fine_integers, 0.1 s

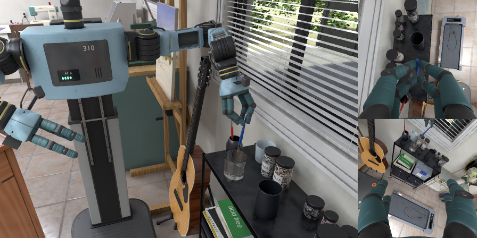R 465 -29 1110, 3 78 -62, 85 31 43, 112, tips 19 -66 131, 19 66 131, -19 66 131, -19 -66 131. L 407 455 1066, 43 15 -89, 8 -99 -12, 1, tips 19 8 131, 19 -9 132, -19 -7 131, -19 5 131. Camera 1036 68 1455, -84 25 -47, 29 96 -1
46522,-2945,110953,-12397,-22003,-10828,11170,1857,-6583,13116,1857,6567,13122,-1857,6567,13122,-1857,-6567,13122,40742,45537,106638,-29275,-693,-6644,88,1857,833,13136,1857,-876,13158,-1857,-676,13059,-1857,537,13089

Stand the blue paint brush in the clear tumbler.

46532,-2948,110944,-12391,-22002,-10845,11170,1857,-6583,13117,1857,6567,13123,-1857,6567,13123,-1857,-6567,13123,40702,45471,105947,-29332,-996,-6708,1,1857,242,12930,1857,92,12778,-1857,-26,12758,-1857,-161,12771
